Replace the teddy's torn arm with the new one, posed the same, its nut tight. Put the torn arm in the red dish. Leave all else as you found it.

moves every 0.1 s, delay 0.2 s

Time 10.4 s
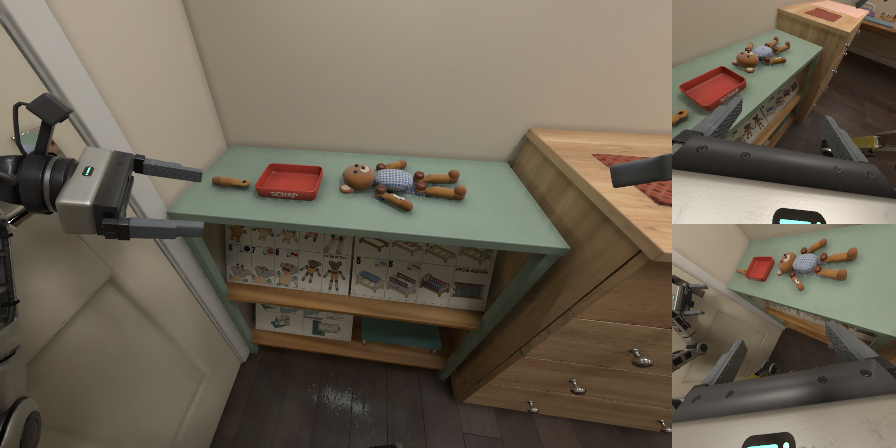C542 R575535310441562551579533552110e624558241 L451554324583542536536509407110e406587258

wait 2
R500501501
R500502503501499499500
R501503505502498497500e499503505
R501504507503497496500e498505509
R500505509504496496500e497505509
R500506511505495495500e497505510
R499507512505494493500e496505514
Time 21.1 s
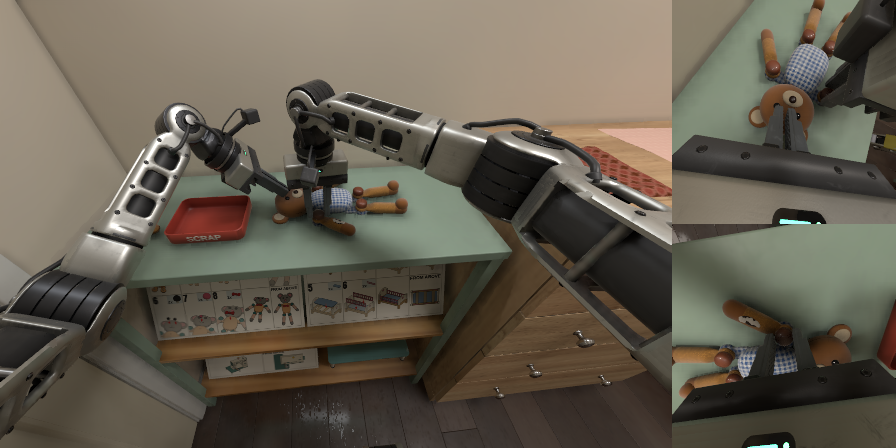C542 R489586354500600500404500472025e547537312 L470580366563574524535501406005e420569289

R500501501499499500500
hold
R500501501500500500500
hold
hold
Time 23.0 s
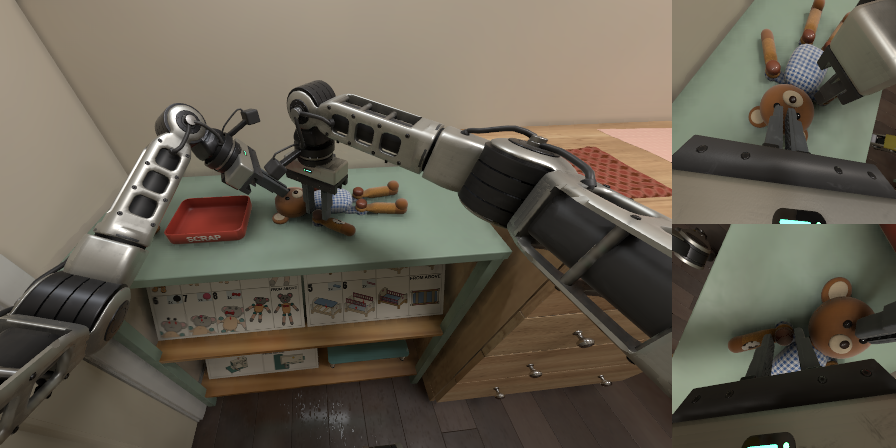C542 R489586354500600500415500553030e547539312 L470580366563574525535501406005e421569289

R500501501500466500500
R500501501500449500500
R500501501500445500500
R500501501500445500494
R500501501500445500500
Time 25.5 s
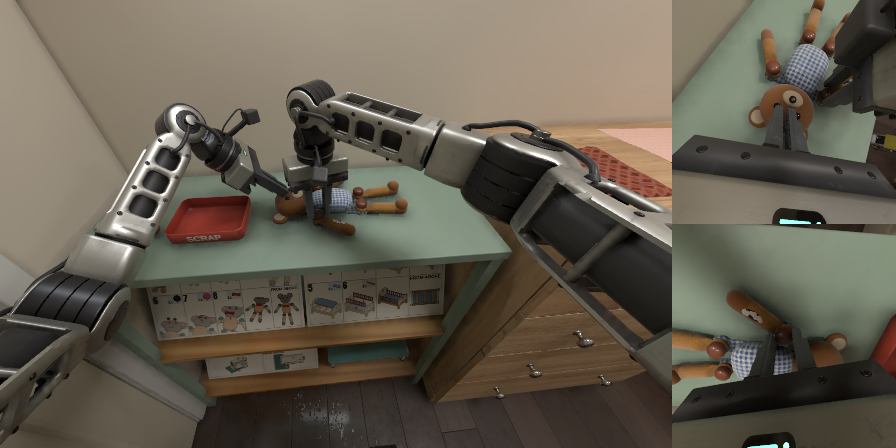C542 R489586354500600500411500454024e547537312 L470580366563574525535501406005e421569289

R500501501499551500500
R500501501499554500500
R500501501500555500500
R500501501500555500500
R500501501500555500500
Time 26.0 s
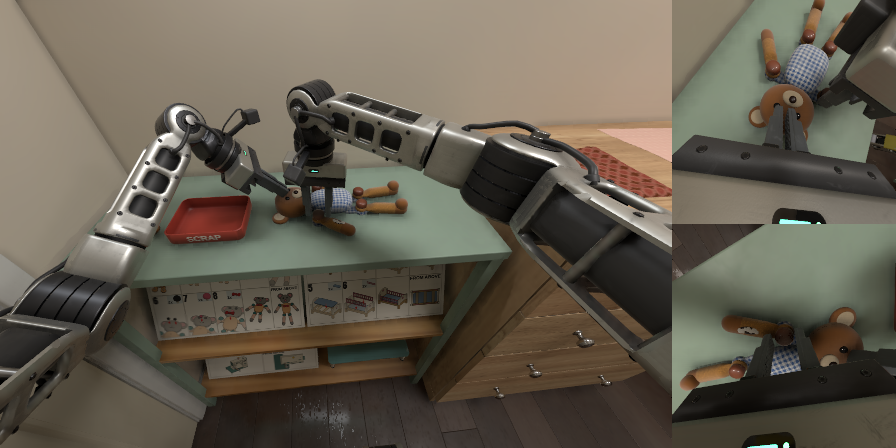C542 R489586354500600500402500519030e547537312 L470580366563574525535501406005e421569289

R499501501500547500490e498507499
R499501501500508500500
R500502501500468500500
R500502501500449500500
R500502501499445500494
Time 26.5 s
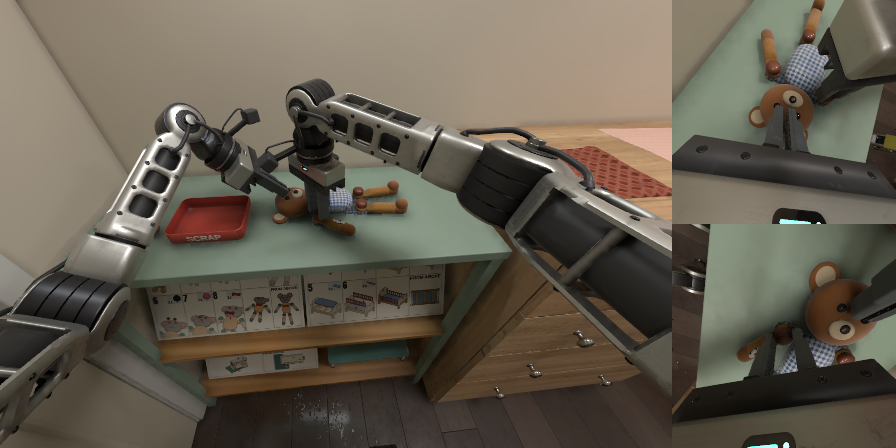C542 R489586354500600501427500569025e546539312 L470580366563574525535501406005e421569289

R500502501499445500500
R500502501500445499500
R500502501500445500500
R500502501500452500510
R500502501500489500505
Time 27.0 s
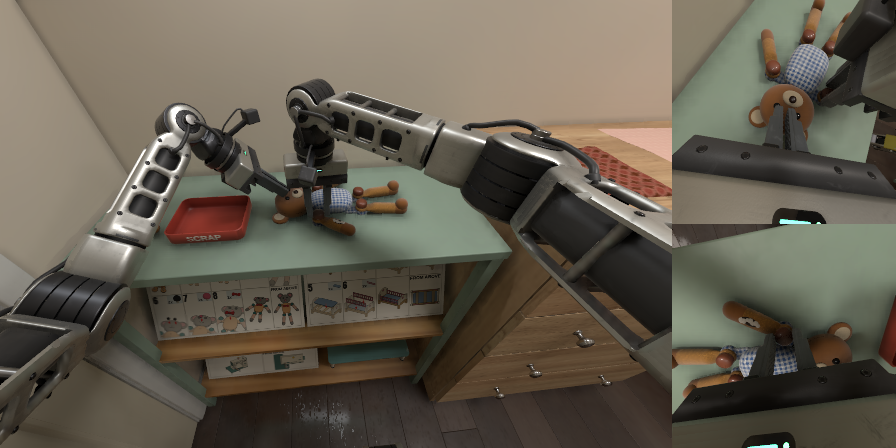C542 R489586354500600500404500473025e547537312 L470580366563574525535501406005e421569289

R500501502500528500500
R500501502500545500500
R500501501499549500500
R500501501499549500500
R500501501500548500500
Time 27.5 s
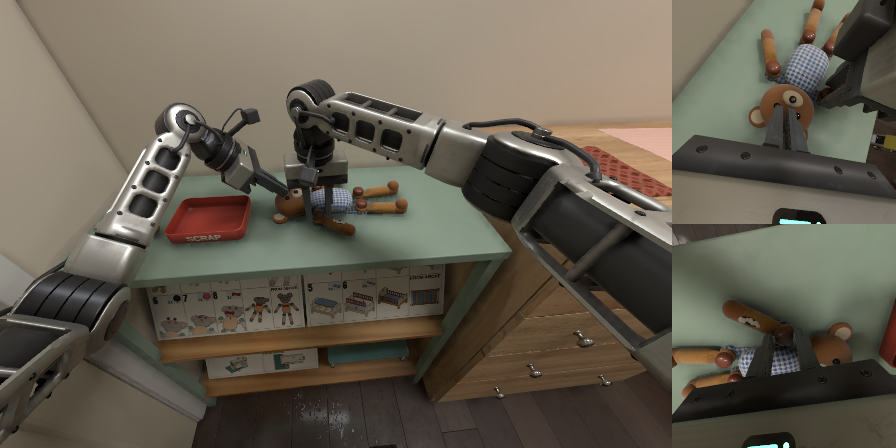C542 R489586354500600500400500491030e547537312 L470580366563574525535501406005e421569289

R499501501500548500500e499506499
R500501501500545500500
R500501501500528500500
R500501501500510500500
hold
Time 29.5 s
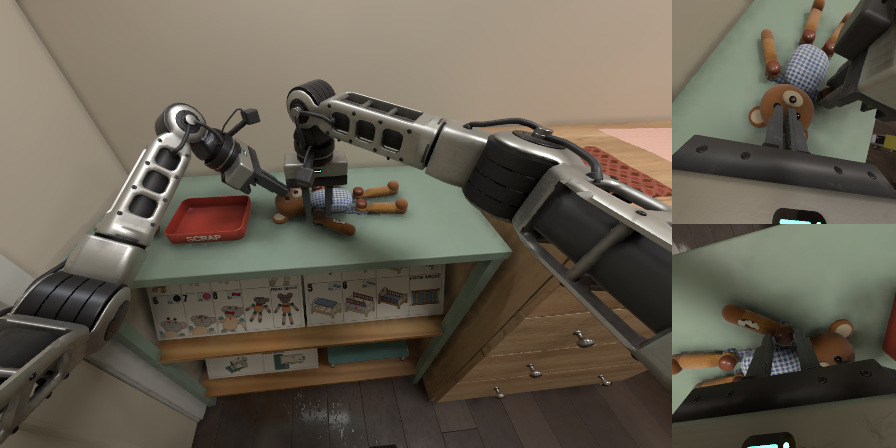C542 R489586354500600501400500499030e547537312 L470580366563574525535501406005e421569289

R500501502500555500500
R500501501500547500490
R499501501500508500500
R499501501500467500500
R499501501500449500500
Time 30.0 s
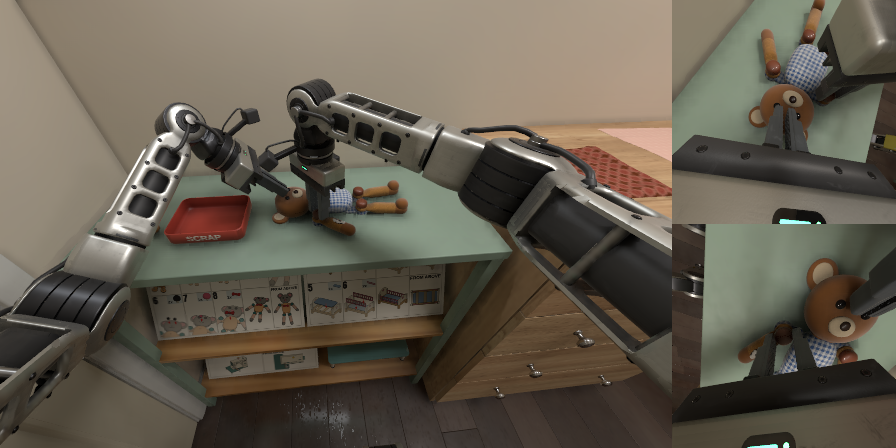C542 R489586354500600500437500578025e547539312 L470580366563574524535501406005e421569289

R500501501500445500495
R500501500500445500500
R500501500499445500500
R500501500499445499500
R500501500500453499510
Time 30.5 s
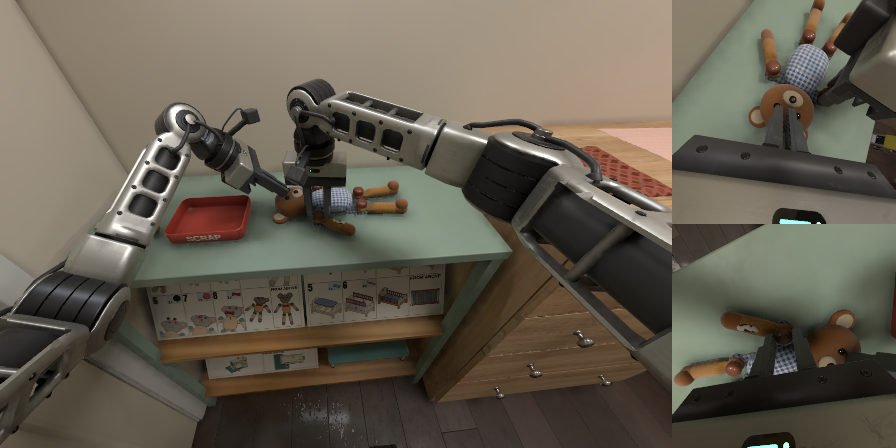C542 R489586354499600501400500493024e547537312 L470580366563574524535501406005e421569289

R500501501500492500506
R500501501499533500500
R501501501499551500500e498506500
R500501501500554500500
R500502501500555500500
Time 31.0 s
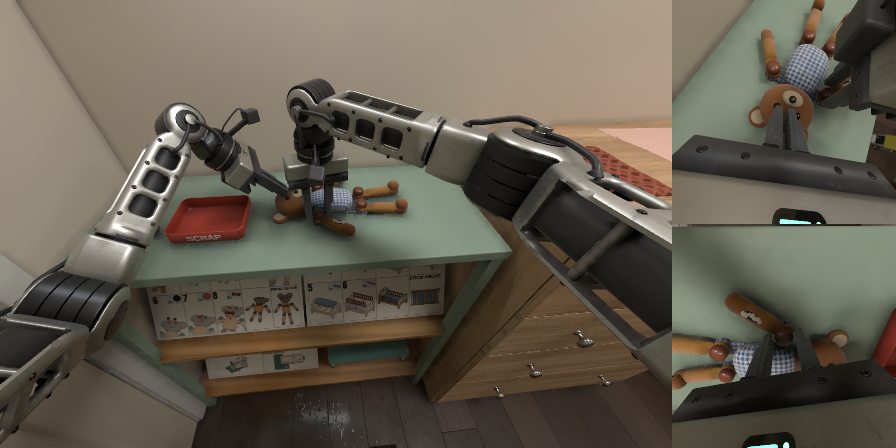C542 R489585354500600500402500478030e547536312 L470580366563574525535501406005e421569289

R499501501500555500500
R500501501500555500500
R500501501499547500490
R500501501499509500500
R500501501500468500500
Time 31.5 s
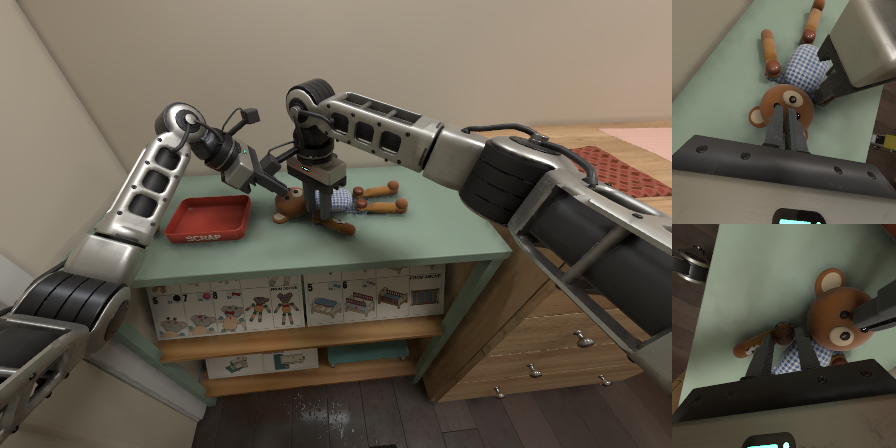C542 R489586354500600501431500572028e547538312 L470580366563574525535501406005e421569289

R500501501500448500500
R500501501500445500494
R500501501500445500500
R500501501500445500500
R500501501500445500500
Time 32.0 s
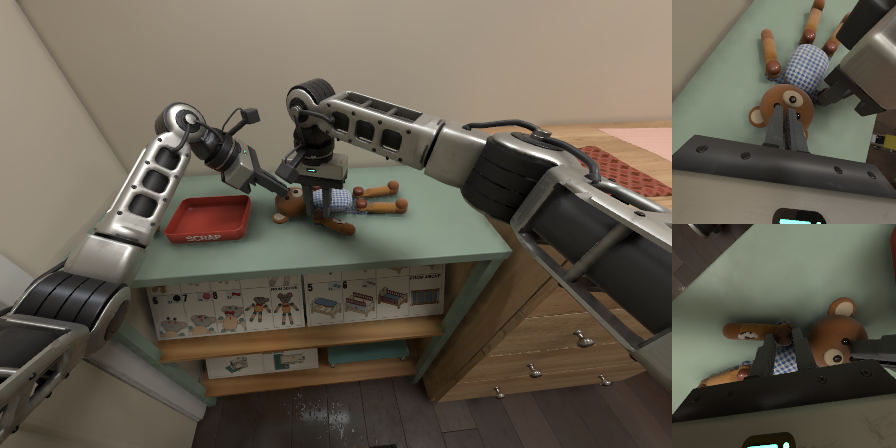C542 R489585354500600500401500514025e547537312 L470580366563574525535501406005e421569289

R500501501500453500510
R500501501500492499505
R500501501499533499500e497504499
R500501501500551500500
R500501501500554500500
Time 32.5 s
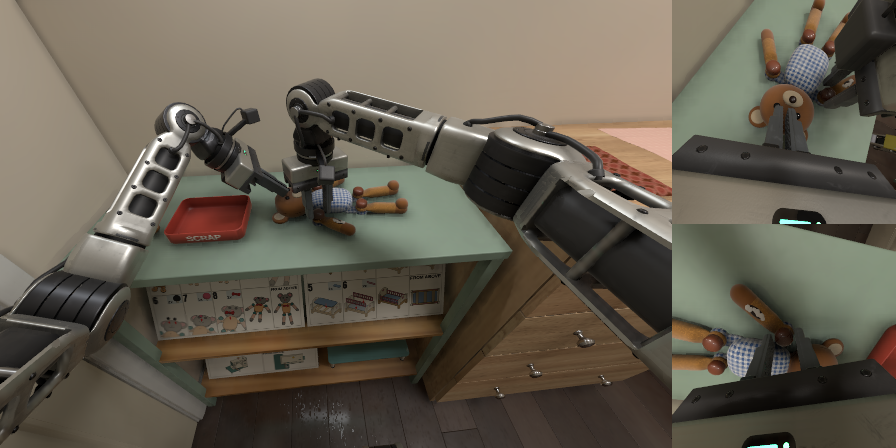C542 R489586354500600500412500452030e547536312 L470580366563574524535501406005e421569289

R500501502500555500500
R499501501500555501500
R499501501500555501500
R500501501500548500490
R500501501500511500500
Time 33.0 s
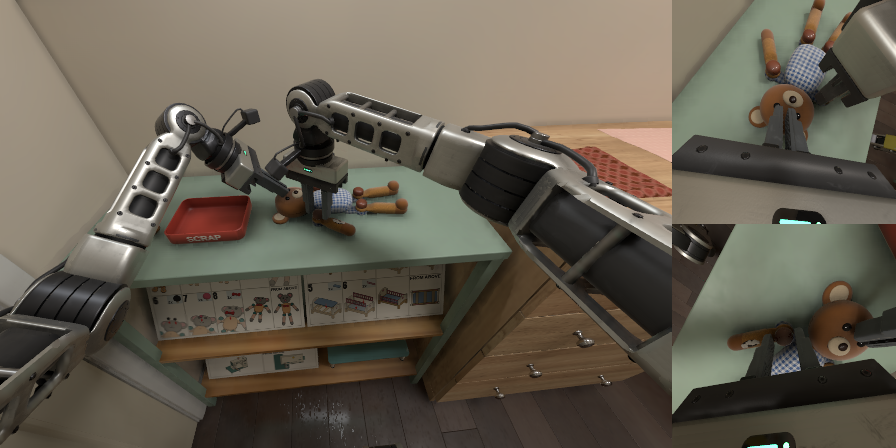C542 R489586354500600500418499558030e547538312 L470580366563574525535501406005e421569289

R500501501499472500500
R500501501499455500500
R500501501500451500500
R500501501500451500494
R500501501500451500500
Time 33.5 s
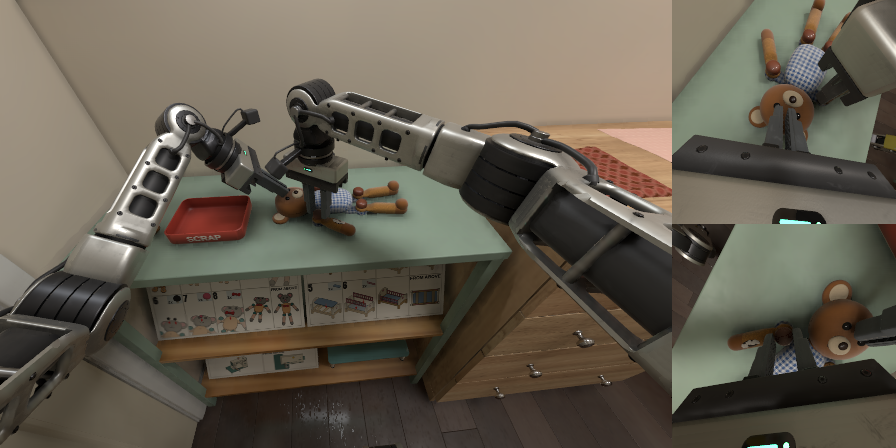C542 R489586354500600500409500541025e547537312 L470580366563574525535501406005e421569289

R500501501500452500500e500502500
R500501501500455500500
R500501501500472500500
R500501501500490500500
hold
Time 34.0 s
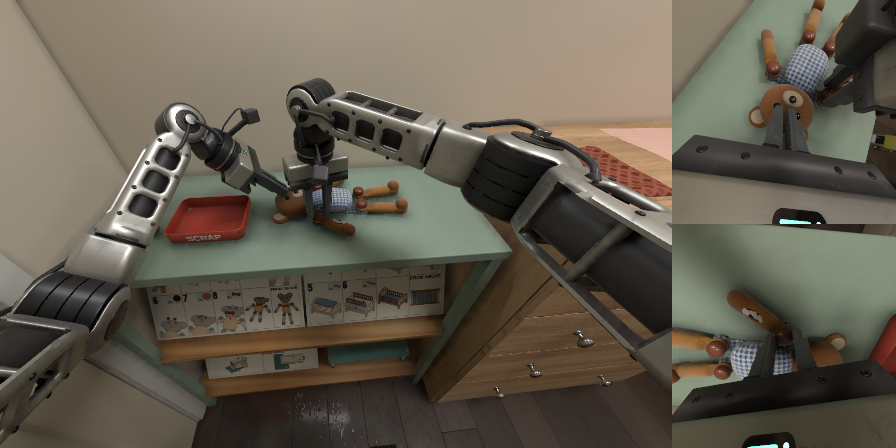C542 R489585354500600500410500457025e547537312 L470580366563574525535501406005e421569289

hold
R500501501500521500510
R500501501500541500505
R500501501499548500500
R500501501499549500500
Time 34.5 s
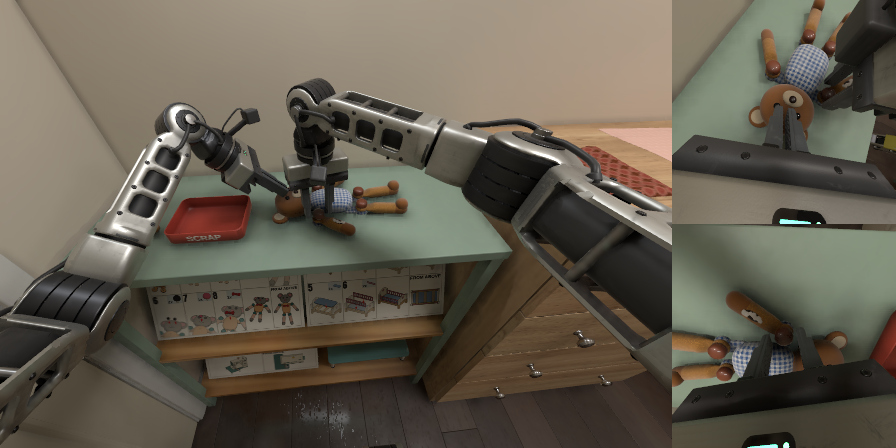C542 R489585354500600501404500474035e547537312 L470580366563574525535501406005e421569289

R500501501500549500500
R499501501500548500500
R500501501500548500500
R500501501500542500490
R500501501500505500500
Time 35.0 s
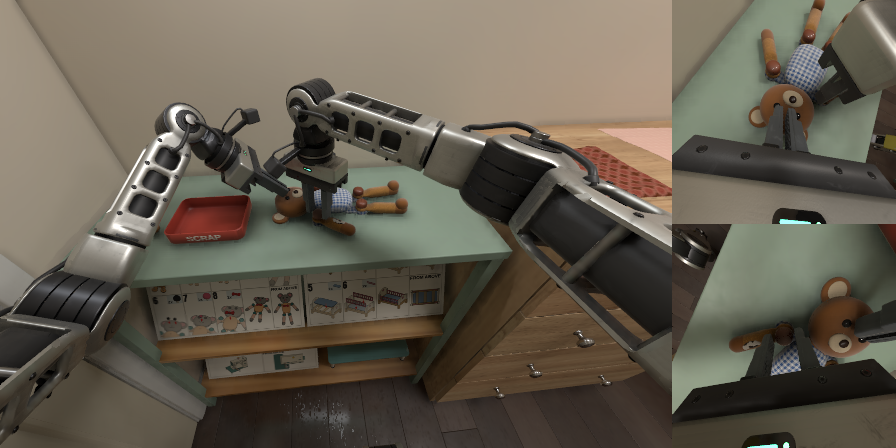C542 R489585354500600500421500561030e547538312 L470580366563574525535501406005e421569289

R500501501499466500500
R500501501499448500500
R500501501500445500494
R500501501500445500500
R500501501500445500500
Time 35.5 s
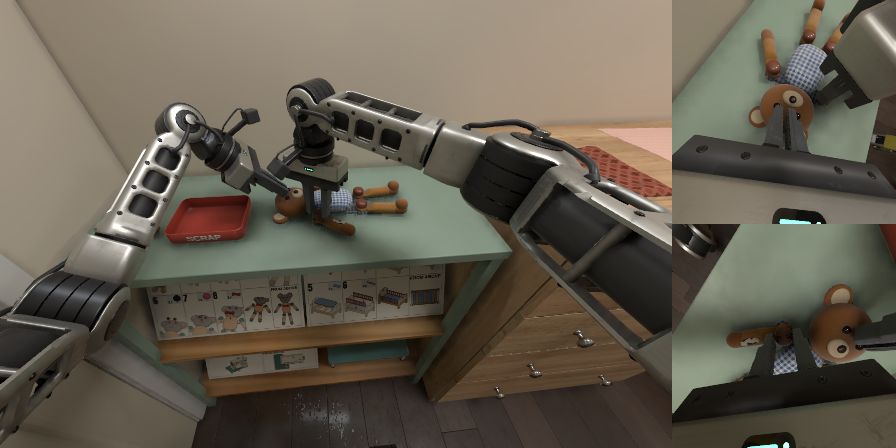C542 R489585354500600500406500534025e547537312 L470580366563574525535501406005e421569289

R500502501500445500500e500502500
R500502501500453500510
R500502501500492500505
R500501501500533500500
R500501501500551500500
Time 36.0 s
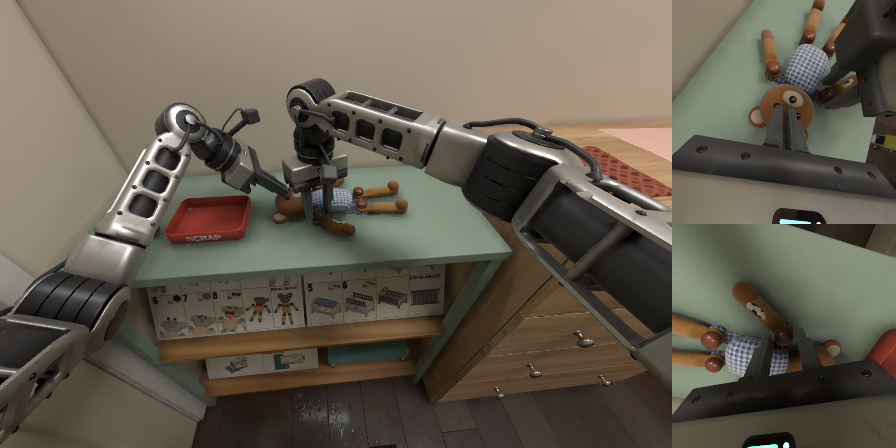C542 R489586354500600500415500447033e547537312 L470580366563574525535501406005e421569289

R500501501499555500500
R500501501499555500500
R499501502500555500500
R499501501500555500500
R500501501500547500490
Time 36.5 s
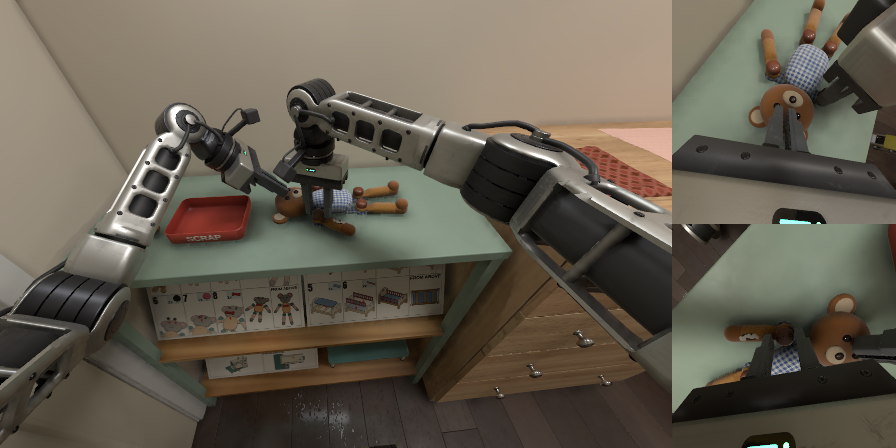C542 R489586354500600500408500539030e547537312 L470580366563574525535501406005e421569289

R500501501500508500500
R500501501500467500500
R500501501500449500500
R500501501500446500494
R500501501500445500500e501500500
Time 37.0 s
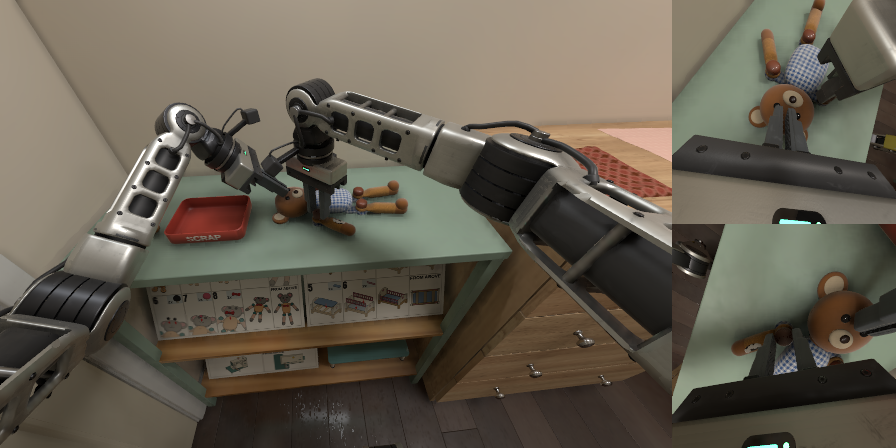C542 R489585354500600500415500553025e547537312 L470580366563574525535501406005e421569289

R500501501500445500500
R500501501499445500500
R500501501499453500510
R500501501500491500506
R500501502500532500500
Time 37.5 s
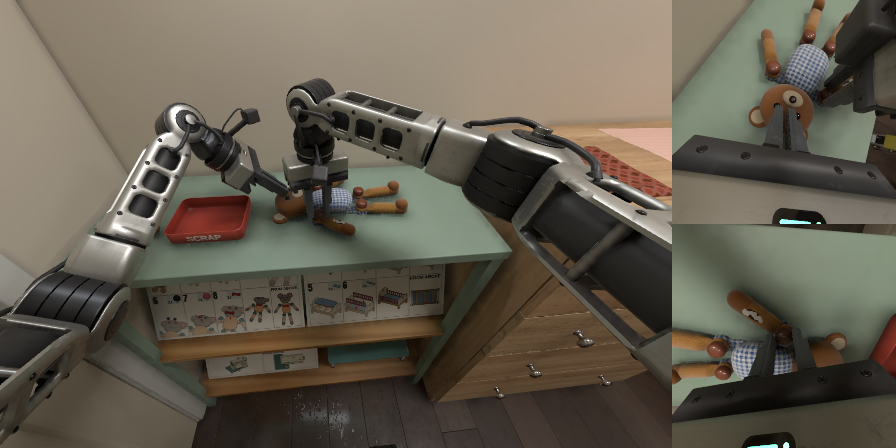C542 R489585354500600500411500455027e547536312 L470580366563574525535501406005e421569289

R500501501500552500500
R499501501500555500500
R500501501500555500500e498505500
R500501501499555500500
R500501501500555500500
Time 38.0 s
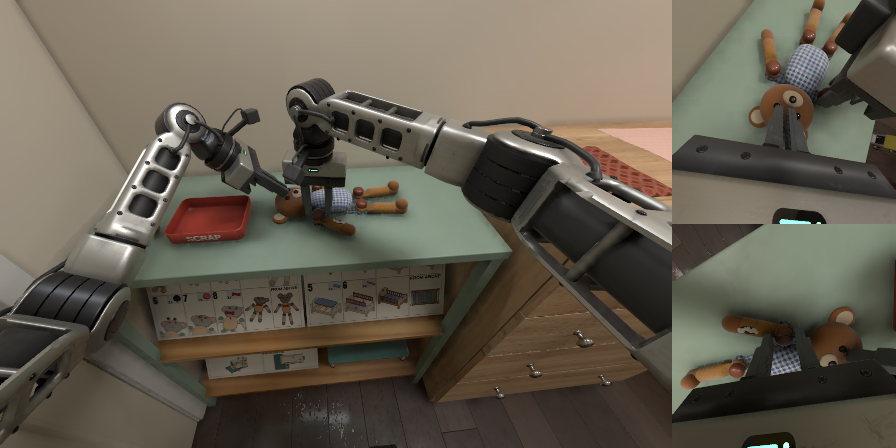C542 R489585354500600501402500520030e547537312 L470580366563574525535501406005e421569289

R500501501500547500490
R500501501500508500500
R500501501500467500500
R500501501500449500500
R500501501500445500494
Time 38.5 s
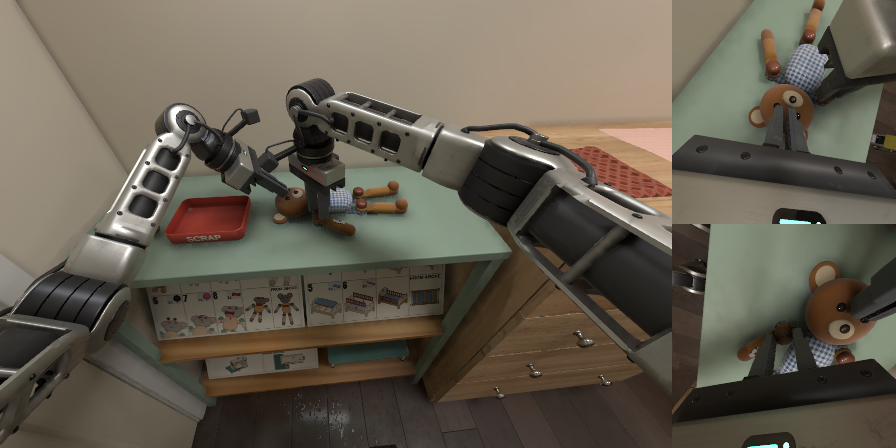C542 R489585354500600500427500569025e547538312 L470580366563574525535501406005e421569289

R500501501499445500500
R500501501499445500500
R500501501500445500500
R500501501500453500510
R500501501500489500505
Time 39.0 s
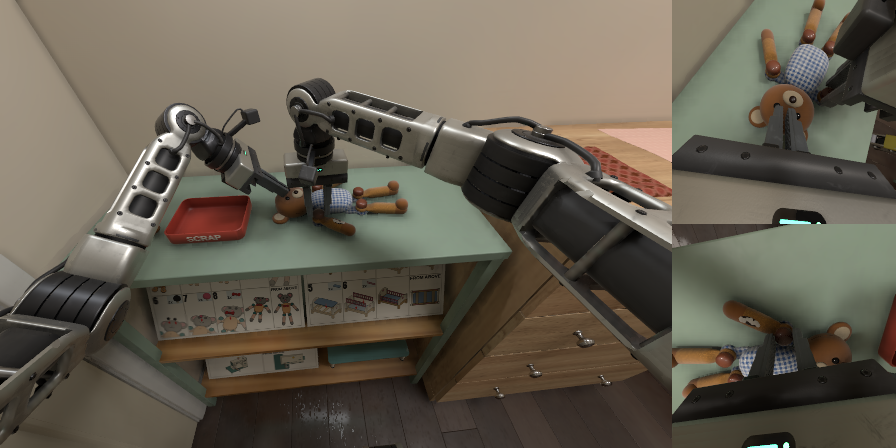C542 R489585354500600500404500472025e547536312 L470580366563574525535501406005e421569289

R500501501500528500500e499505500
R500501501500545500500
R499502501500548500500
R500501501500549500500
R500501501499549500500
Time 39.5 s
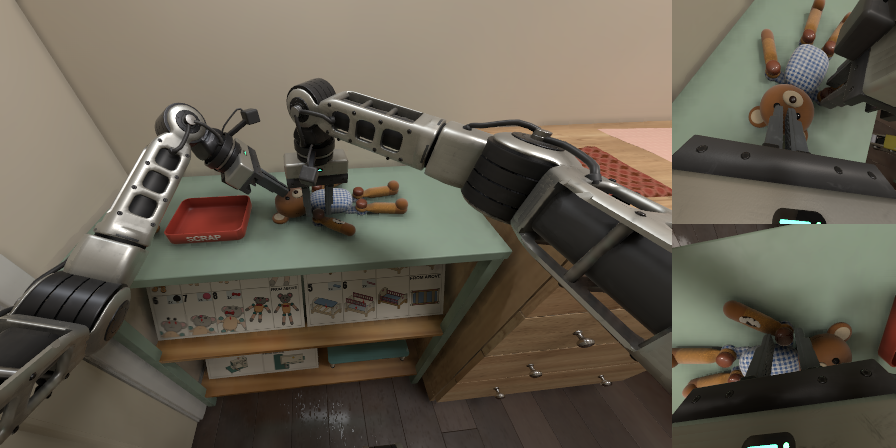C542 R489585354500600501400500491030e547537312 L470580366563574525535501406005e421569289

R500501501499549500500
R499501501500545500500
R500501501500528500500
hold
R500501501500501500500
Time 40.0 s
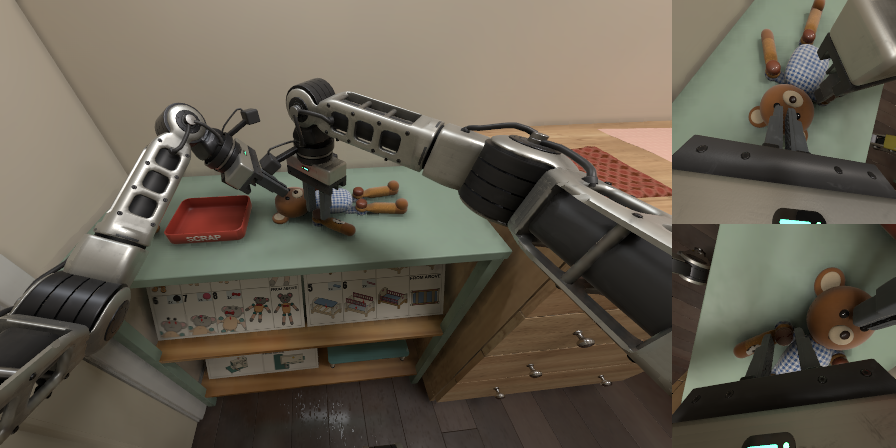C542 R489585354500600500429500570030e547538312 L470580366563574525535501406005e421569289

hold
R500501502500496500490
R500501502500479500500
R500501501500461500500
R500501501500453500500
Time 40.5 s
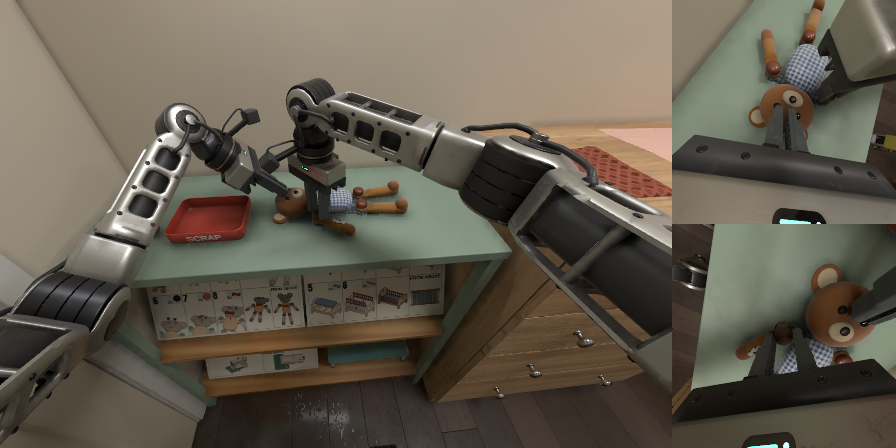C542 R489585354500600500427500568025e547538312 L470580366563574525535501406005e421569289

R500501501500452500494
R500501501500452500500
R500501501500452500500
R500501501500451499500
R500501501500458499510
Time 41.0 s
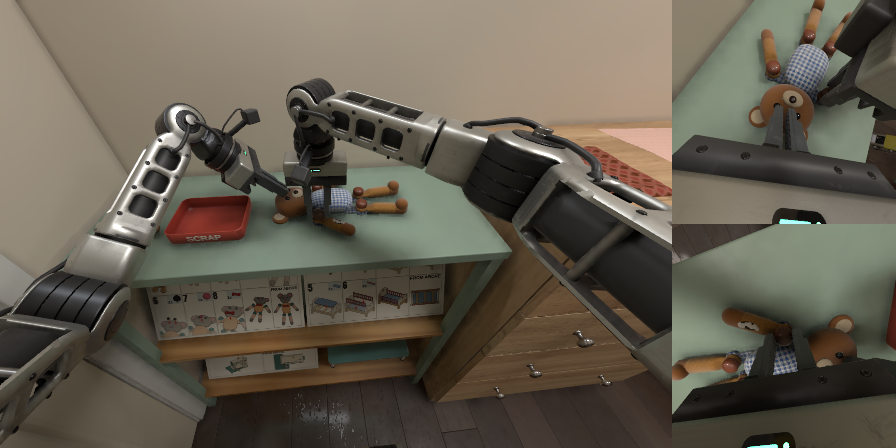C542 R489585354500600501401500486025e547536312 L470580366563574525535501406005e421569289

R500501501499495500505
R500501501499534500500e497505500
R500501501500552500500
R500502501500555500500
R500501501500555500500
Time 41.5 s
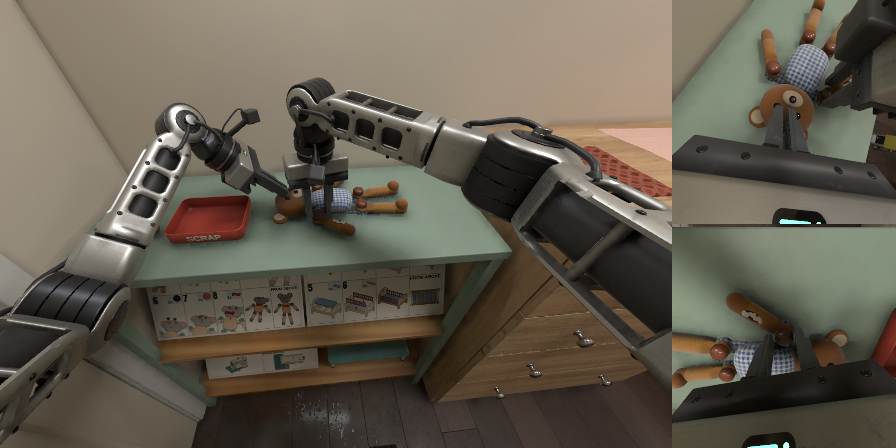C542 R489585354500600500405500468030e547536312 L470580366563574525535501406005e421569289

R499501501500555500500
R499501501500555500500
R500501501500547500490
R500501501500508500500
R500501501499467500500
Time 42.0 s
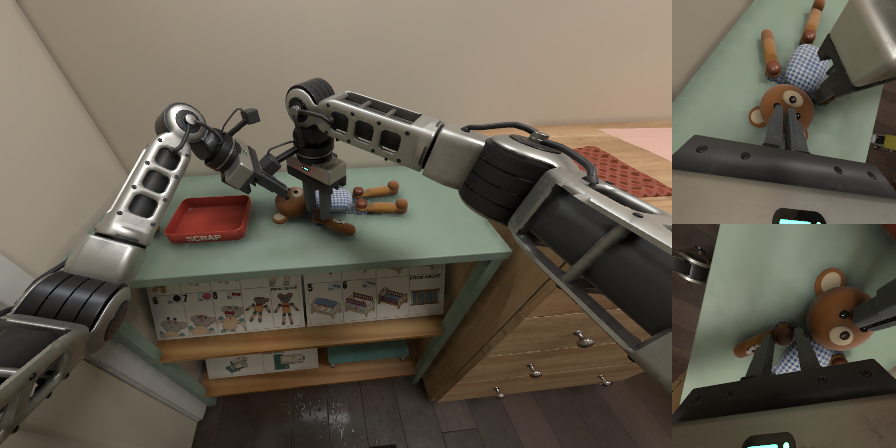C542 R489585354500600500431500572030e547538312 L470580366563574525535501406005e421569289

R500501501499449500500
R500501501500445500500
R500501501500445500495
R500501501500445500500
R500501501500445500500
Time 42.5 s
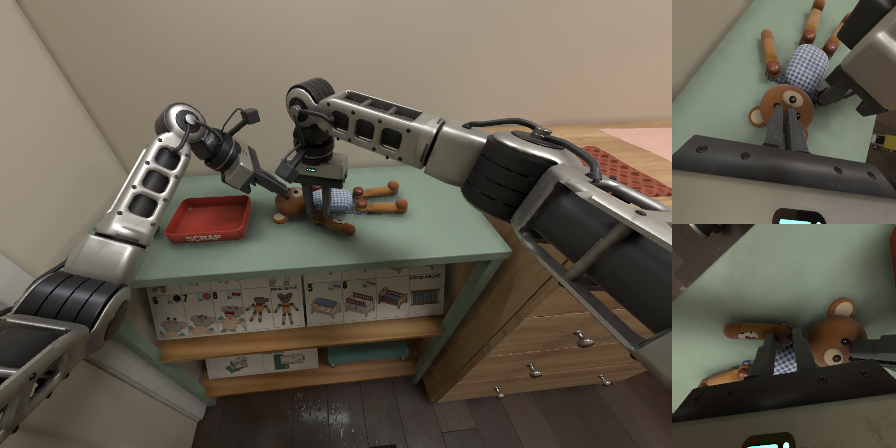C542 R489585354500600500401500514024e547537312 L470580366563574525535501406005e421569289

R500501501500453500510
R500501501499492500506e498503500
R500501502500533500500
R500502501500551500500
R500501501500555500500
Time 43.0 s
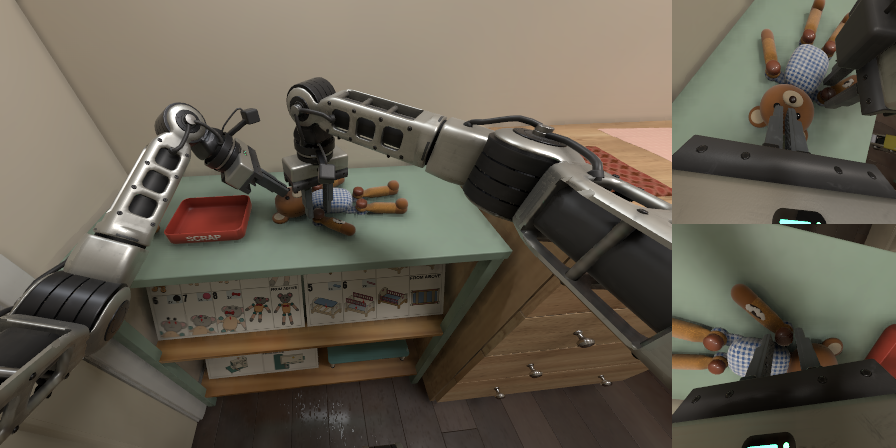C542 R489585354500600500409500459030e547536312 L470580366563574525535501406005e421569289

R500501501499555500500
R499501501499555500500
R499501501500555500500
R500501501500547500490
R500501501500508500500
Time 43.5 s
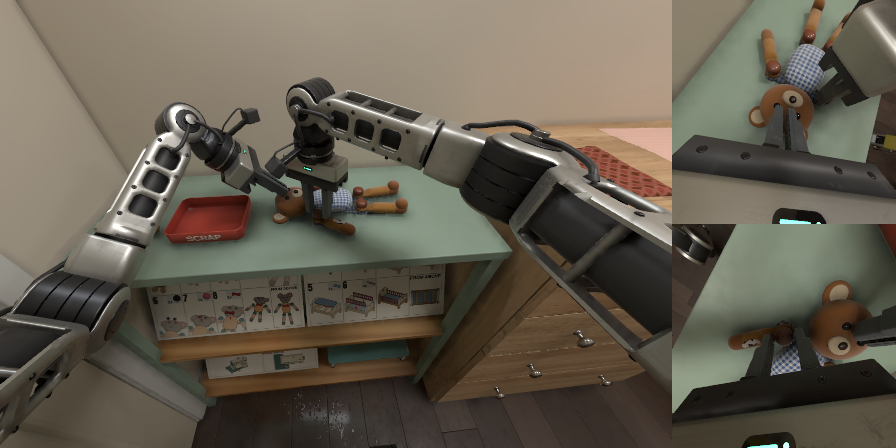C542 R489585354500600500418500558030e547537312 L470580366563574525535501406005e421569289

R500501502500467500500
R500501501500449500500
R500501501500446500494
R500501502500445500500
R500501502500445500500e499502500
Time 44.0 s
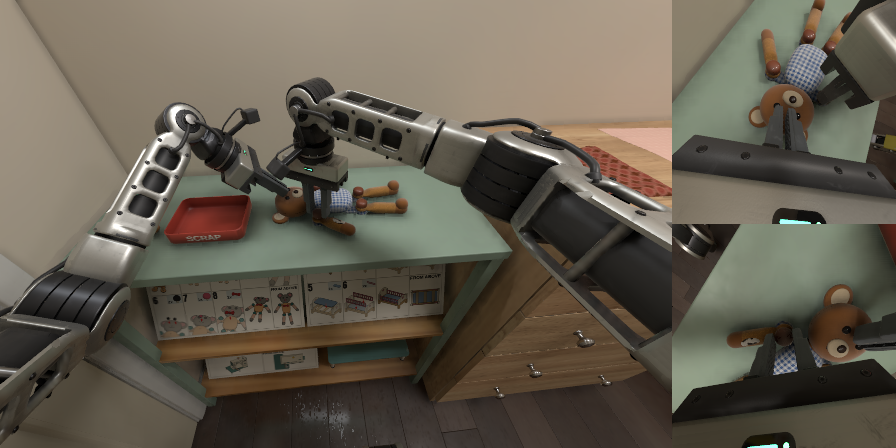C542 R489585354500600500406500534025e547537312 L470580366563574525535501406005e421569289

R500501502500445500500
R500501502500453500510
R500501502500491500505
R500501501500532500500
R500501500500552500500
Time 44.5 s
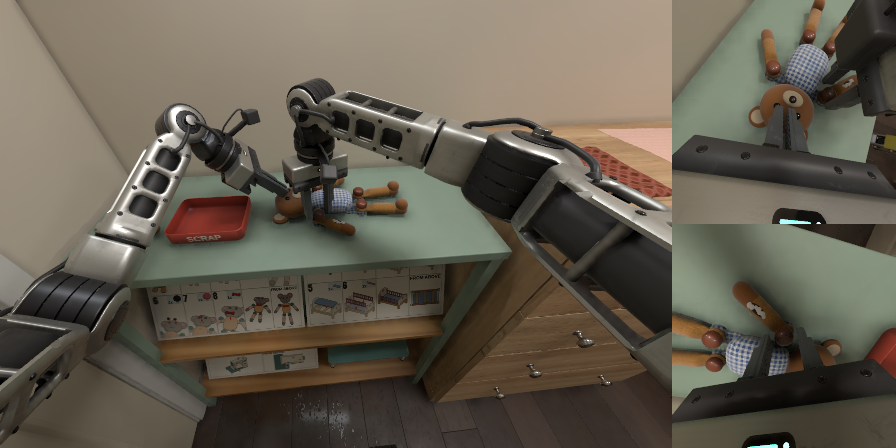C542 R489585354500600500414500448035e547537312 L470580366563574525535501406005e421569289

R500501501500555500500
R500501501499555500500
R499501501499555500500
R499501501500555500500
R500501501500547500490
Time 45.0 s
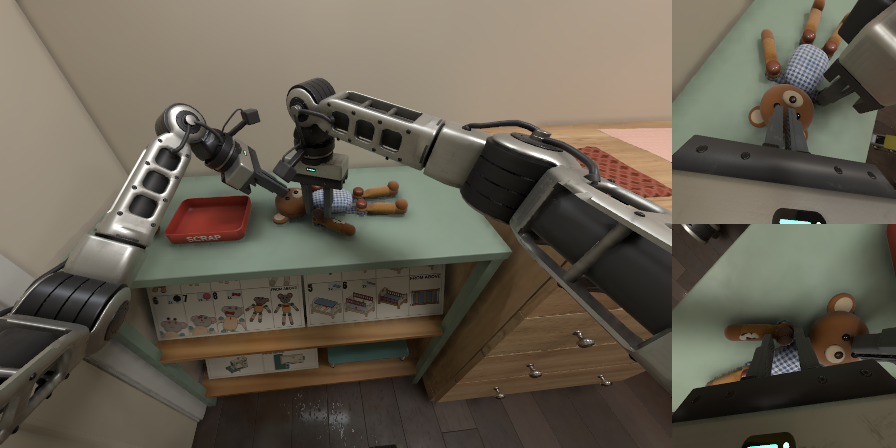C542 R489585354500600500405500530030e547537312 L470580366563574525535501406005e421569289

R500501501500511500500
R500501501500473500500
R500501501500455500500
R500501501500451500494
R500501501500451500500
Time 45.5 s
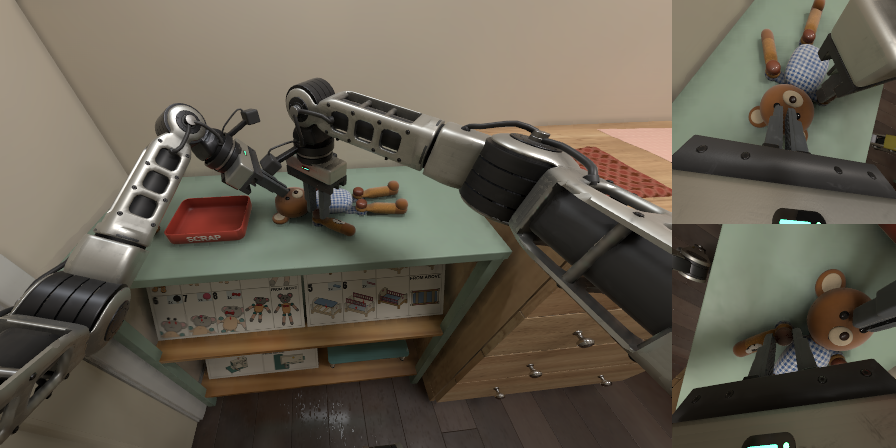C542 R489585354500600500418500557025e547537312 L470580366563574525535501406005e421569289

R500501501500451500500
R500501501499451500500e499500500
R500501501499455500500
R500502501500472500500
hold
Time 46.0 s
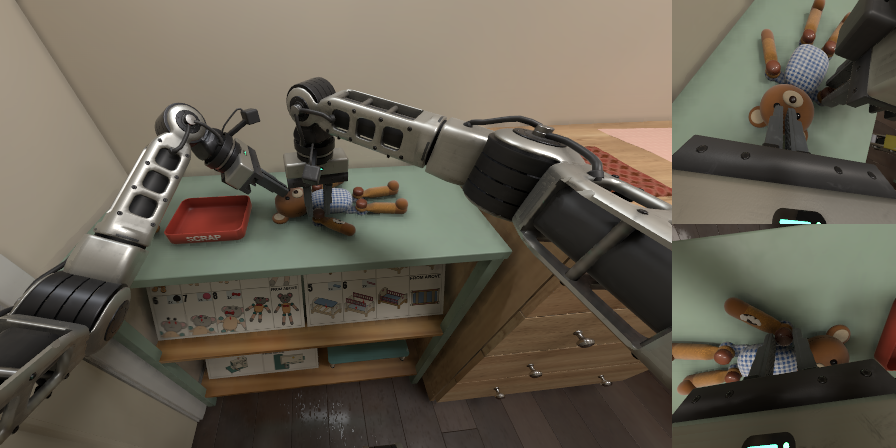C542 R489585354500600500405500469025e547536312 L470580366563574525535501406005e421569289

hold
hold
hold
R500501502500520500510
R500501501500541500505
R499501501499548500500
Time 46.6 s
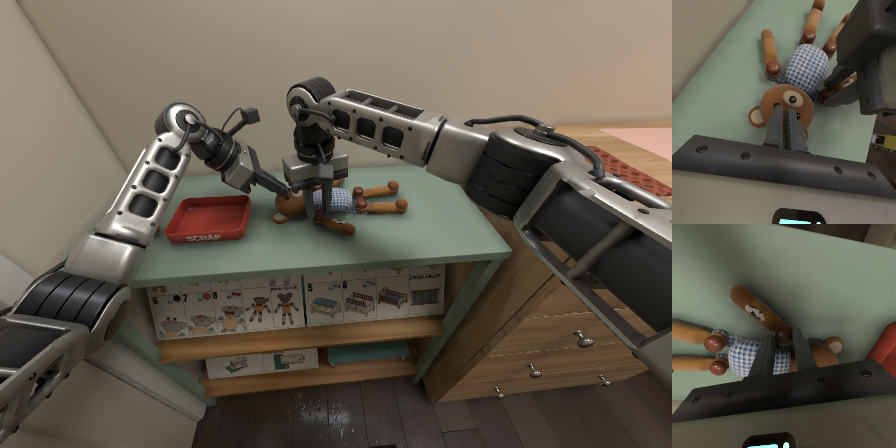C542 R489585354500600500409500458026e547536312 L470580366563574525535501406005e421569289

R499501501499548500500
R500501501500549500500
R500501501500549500500e500507499
R500501501500548500500
R499502501500542500490
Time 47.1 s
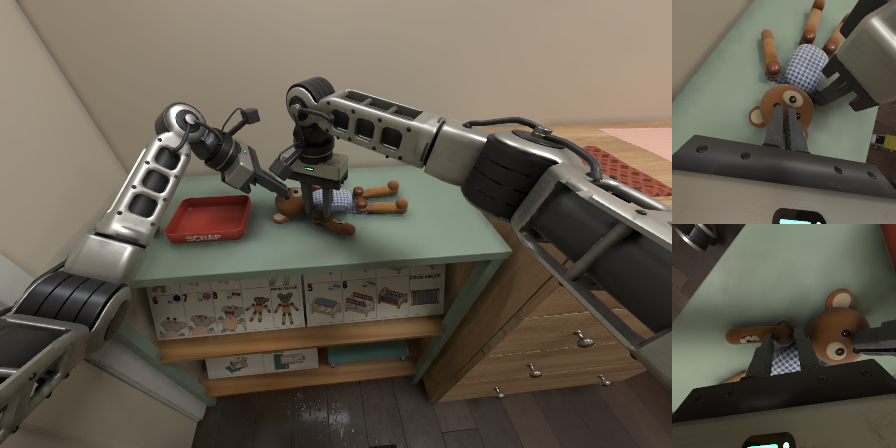C542 R489585354500600500407500537030e547536312 L470580366563574525535501406005e421569289

R500501501500508500500
R500501501500471500500
R500501501500454500500
R500501501500451500494
R500501502500451500500
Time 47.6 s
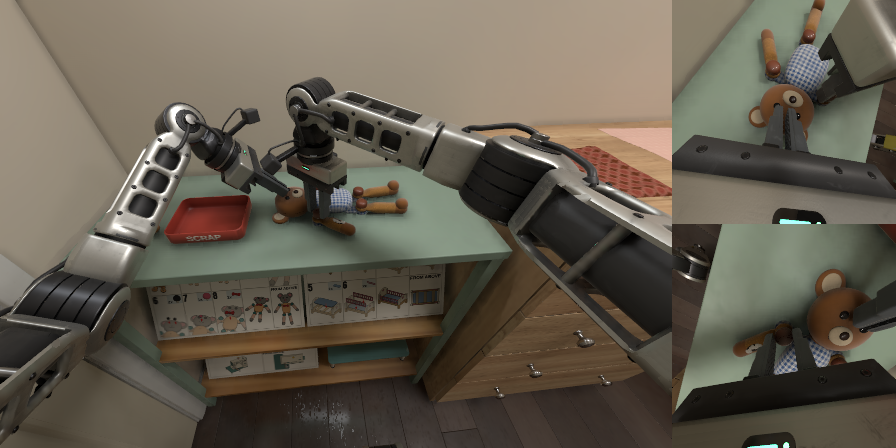C542 R489585354500600501418500557025e547538312 L470580366563574525535501406005e421569289

R500501502499452500500
R500501501499452499500
R500501501500455500500
R500501501500472500500
R500501501500490500500
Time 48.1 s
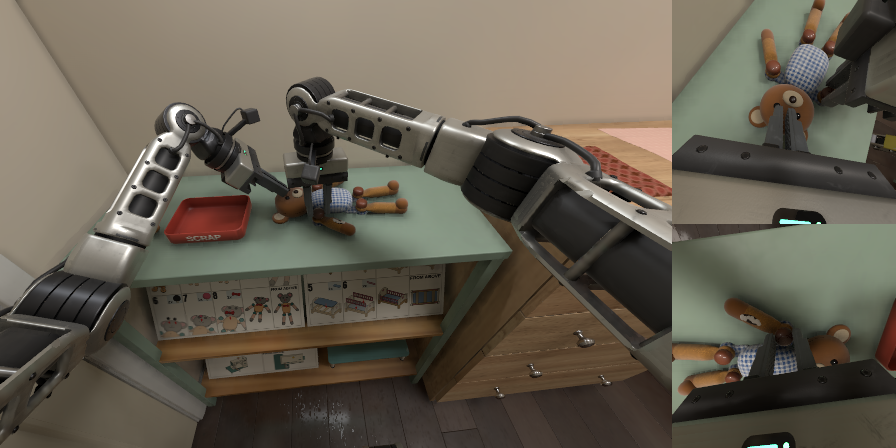C542 R489585354500600500405500469025e547536312 L470580366563574525535501406005e421569289

hold
hold
R500500501
R500499501
R500499501
R500499501
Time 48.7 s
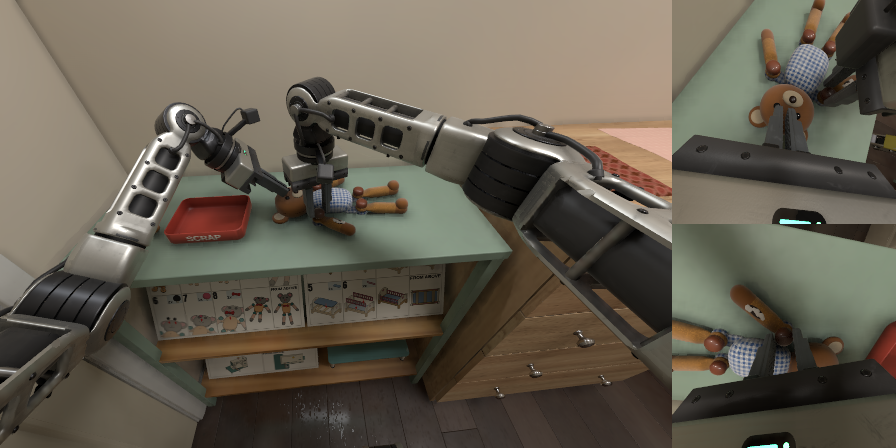C542 R489585354500600500411500454025e547536312 L470580366563574525535501406005e421569289

hold
hold
hold
R501485502 L491500497499502505503
R505471502501500500500 L483487494501504510507
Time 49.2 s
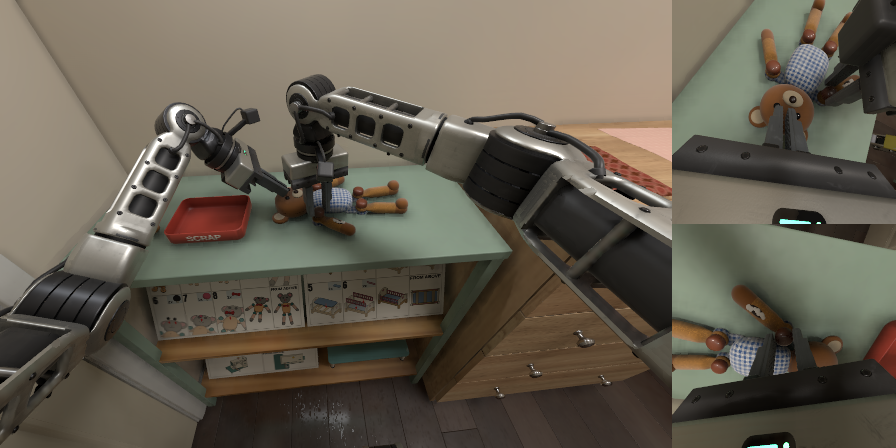C542 R489584354500600500411500454025e547535312 L470580366563574525535501406005e421569289

R520469503504500500500 L485475491505507516500
R537477504506500499500 L495472489507511522505
R548488506507500500500 L512480488506513525500
R550496506507500500500 L526489487505513525505
R552499506508500499500 L533495486504513524500e514472515
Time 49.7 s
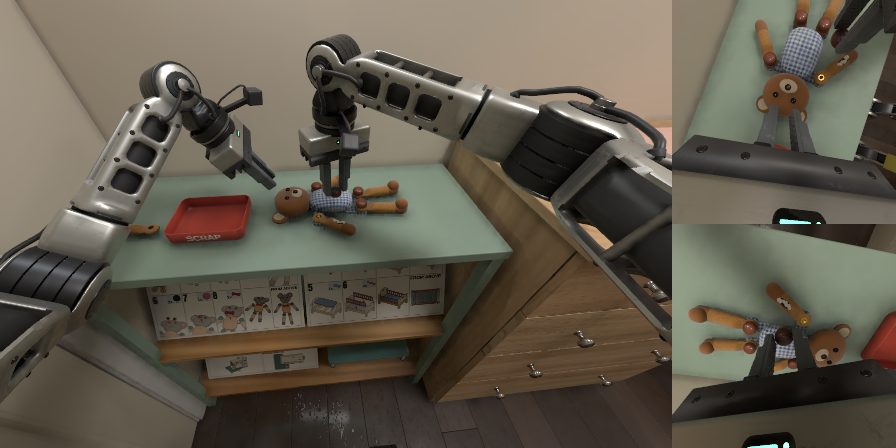C543 R498572355500600506411503454025e556530312 L465571362546585523523514404017e418562292

R552500506508500499500 L535498486503513523505e513464515
R552502506508500499500e545507483 L534502485502514523500e519462515
R551505507509500500500 L535506485500514523504e528464513
R551509507509500500500 L534509486499514523500e536464511
R549512506508500499500 L533510486498514523504e542465507
